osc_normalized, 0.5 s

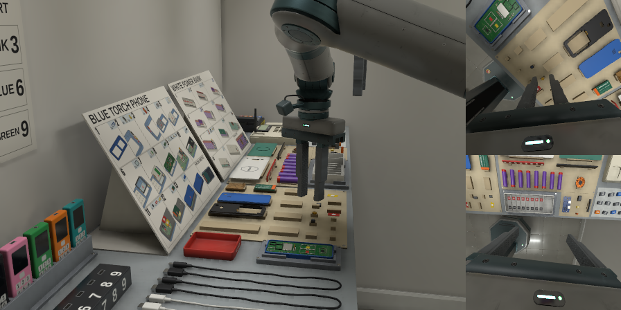R 451 -435 234, 0 0 -100, 0 -100 0, 128. L 514 -12 59, 0 1 -100, 91 -42 0, 32. Base. Camera 358 997 412, 30 -92 -26, -95 -31 -1

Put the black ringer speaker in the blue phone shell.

[0.000, 0.000, 0.000, 0.000, 0.000, 0.000, -1.00, -0.025, -0.385, -0.069, 0.007, -0.004, 0.566, 0.51, 0.000, 0.000, 0.000]
